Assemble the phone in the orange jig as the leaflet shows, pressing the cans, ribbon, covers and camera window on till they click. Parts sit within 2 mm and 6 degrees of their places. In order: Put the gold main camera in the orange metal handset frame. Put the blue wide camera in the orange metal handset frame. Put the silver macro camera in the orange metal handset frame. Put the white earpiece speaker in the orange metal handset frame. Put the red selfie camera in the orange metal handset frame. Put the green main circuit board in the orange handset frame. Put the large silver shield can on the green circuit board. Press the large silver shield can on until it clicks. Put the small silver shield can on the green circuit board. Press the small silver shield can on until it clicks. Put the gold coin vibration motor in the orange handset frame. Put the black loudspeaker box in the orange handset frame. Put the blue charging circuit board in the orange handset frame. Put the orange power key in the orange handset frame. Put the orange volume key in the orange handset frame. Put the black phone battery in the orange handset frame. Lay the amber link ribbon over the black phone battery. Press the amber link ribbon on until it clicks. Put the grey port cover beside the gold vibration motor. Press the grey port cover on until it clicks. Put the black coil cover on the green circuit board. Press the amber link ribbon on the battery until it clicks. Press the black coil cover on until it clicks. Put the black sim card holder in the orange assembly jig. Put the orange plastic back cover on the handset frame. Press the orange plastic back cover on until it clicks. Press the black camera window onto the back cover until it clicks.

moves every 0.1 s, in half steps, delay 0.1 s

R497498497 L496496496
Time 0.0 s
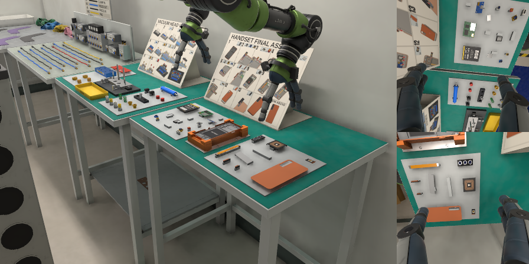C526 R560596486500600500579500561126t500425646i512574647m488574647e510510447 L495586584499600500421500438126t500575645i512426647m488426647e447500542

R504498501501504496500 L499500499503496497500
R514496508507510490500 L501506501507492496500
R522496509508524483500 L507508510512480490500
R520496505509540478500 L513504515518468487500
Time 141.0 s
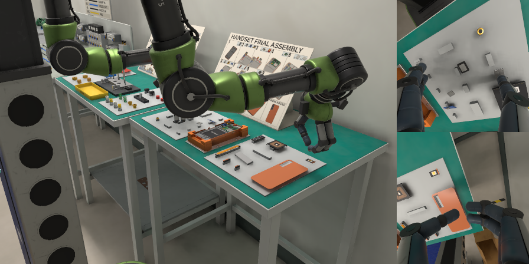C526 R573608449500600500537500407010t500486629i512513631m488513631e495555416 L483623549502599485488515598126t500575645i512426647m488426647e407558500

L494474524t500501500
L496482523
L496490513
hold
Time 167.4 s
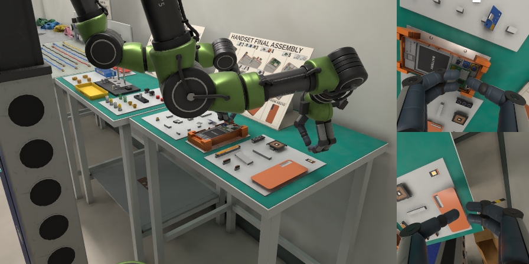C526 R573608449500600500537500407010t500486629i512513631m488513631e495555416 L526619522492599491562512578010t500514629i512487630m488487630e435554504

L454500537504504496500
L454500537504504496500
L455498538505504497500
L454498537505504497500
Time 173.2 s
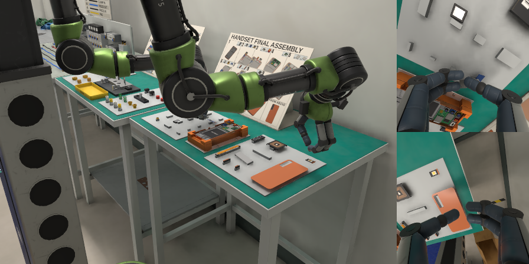C526 R573608449500600500537500407010t500486629i512513631m488513631e495555416 L506623538501600500543499590002t500510630i512493630m488489631e413558502

L552488445500430500500
L554494446500430500500
L554496446500430500500
L552498445500430500500
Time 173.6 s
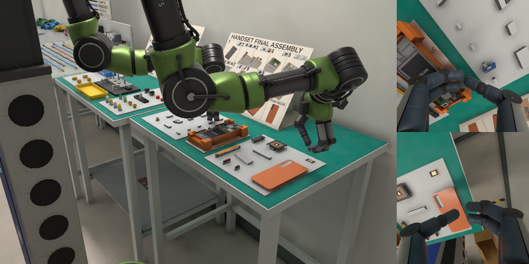C526 R573608449500600500537500407010t500486629i512513631m488513631e495555416 L515621528501600501504499600002t500510630i512493630m488489631e427556503

L552498445500430500500
L551500446500432500500
L547504451500436500500
L537506461500448500500
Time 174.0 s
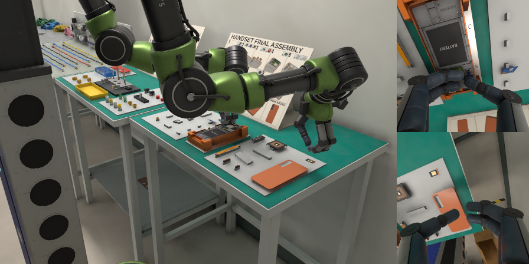C526 R573609449500600500537500407010t500486629i512513631m488513631e495555416 L524621519501600501464499593002t500510630i512493630m488489631e443551501

L525508472500462500500
L513504485
L504502493500490500500
hold
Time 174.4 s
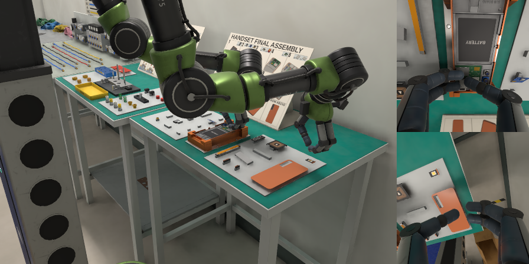C526 R573609449500600500537500407010t500486629i512513631m488513631e495555416 L529623515500600502445498584002t500510630i512493630m488489631e454546500

hold
hold
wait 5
L499498501496506504500
L499496501493510510500
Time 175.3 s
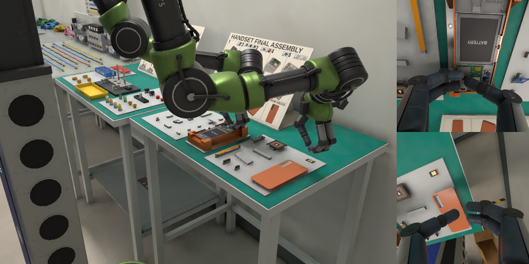C526 R573609449500600500537500407010t500486629i512513631m488513631e495555416 L529623514500600502444499583002t500510630i512493630m488489631e455546500

L500496503492512515500
L499496501492512515500
L499496501495510512500
L497498500497506506500
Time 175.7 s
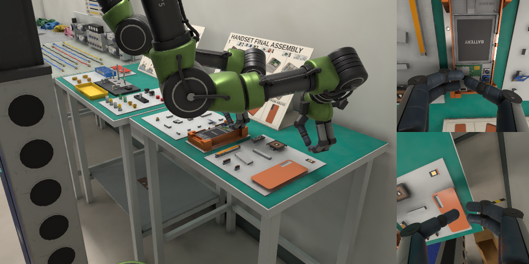C526 R573609449500600500537500407010t500486629i512513631m488513631e495555416 L529622515493600498450498586002t500510630i512493630m488489631e458544501

hold
hold
hold
hold
hold
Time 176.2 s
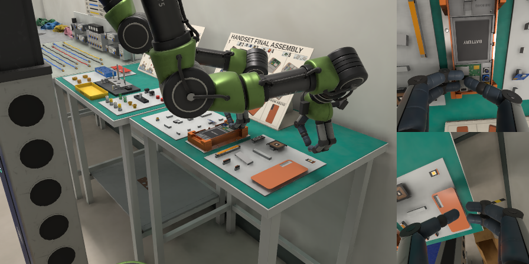C526 R573609449500600500537500407010t500486629i512513631m488513631e495555416 L529622515491600497452498588002t500510630i512493630m488489631e460543501

hold
hold
L496502502
L494506500499500501500
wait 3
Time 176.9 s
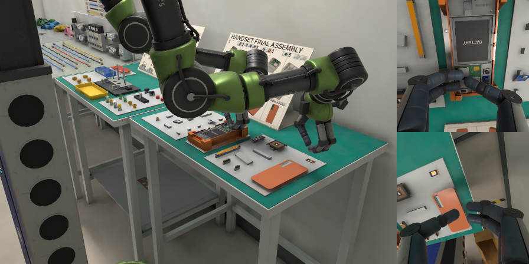C526 R573608449500600500537500407010t500486629i512513631m488513631e495555416 L529623515490599497452498588002t500510630i512493630m488489631e460543501

hold
Lm500502500
Lt500501500m500501500
Lt500502500i500498500m500498500
Lt500503500i500497500m500497499
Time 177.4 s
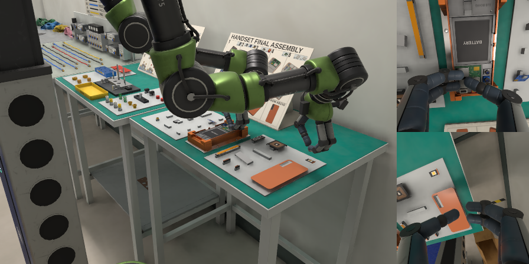C526 R573608449500600500537500407010t500486629i512513631m488513631e495555416 L529623515490599497452498588002t500511629i512493630m488490632e460543501

Li500495500
Lm500499500
Lt500501500i500497501
hold
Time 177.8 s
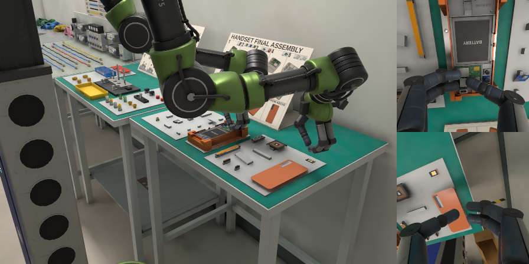C526 R573609449500600500537500407010t500486629i512513631m488513631e495555416 L529623515490599497452498588008t500513630i512489630m488487631e460543501

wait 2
L500494500494504495500
L503490497487508491500
L505488494475514480500
L508488491465522474500t500504500i500496500m500496500
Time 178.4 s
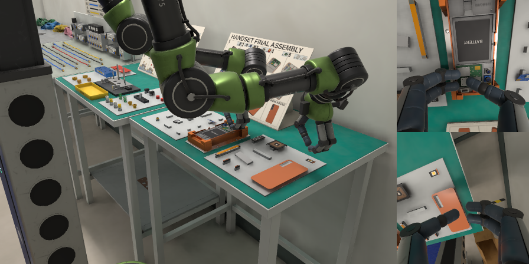C526 R573609449500600500537500407010t500486629i512513631m488513631e495555416 L529623514493599493455503589009t500514630i512488631m488487631e458544501

L509490490457526467500t500507500i500492500m500493500
L509494490454528467500
L508498491462524474500
L507500493471518482500t500502500
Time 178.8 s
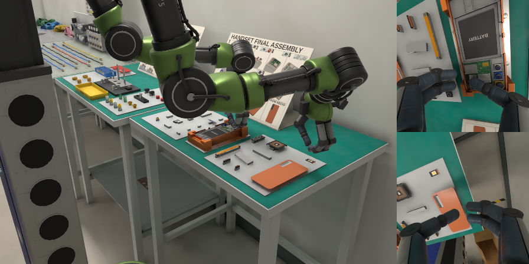C526 R573608449500600500537500407010t500486629i512513631m488513631e495555416 L531621512505596472468528591020t500519630i512482631m488482631e449549504

L504502496
L500506497
L497506500
L497506500
